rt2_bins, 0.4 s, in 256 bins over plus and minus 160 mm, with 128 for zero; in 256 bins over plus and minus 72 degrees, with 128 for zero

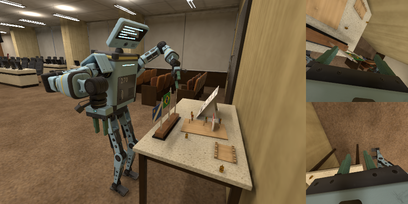R 356 -600 239, 0 0 -100, -100 -4 0, 38. L 501 92 365, 36 -64 -68, 26 -64 73, 110. Base. Camera 810 -1026 568, -41 86 -31, 90 43 2

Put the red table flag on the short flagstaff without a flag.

0 128 128 128 128 128 128 167 173 185 126 153 131 90 0 128 128 128
